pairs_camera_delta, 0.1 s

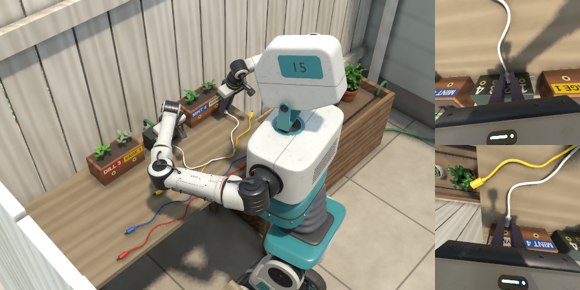R 27 -154 2199, -22 55 81, -71 47 -52, 14. L -202 -16 2070, -14 43 89, -71 58 -39, 14. Base. Camera 1511, -2 -70 -71

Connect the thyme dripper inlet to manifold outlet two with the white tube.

R: position x=-2 y=-1 z=+2 rotation rx=-3.1 ry=+1.8 rz=-2.4 grip=-14 | L: position x=+2 y=+1 z=-3 rotation rx=-0.3 ry=+0.1 rz=-0.2 grip=-14 | base forward=+0 left=+0 turn_left=+0.0
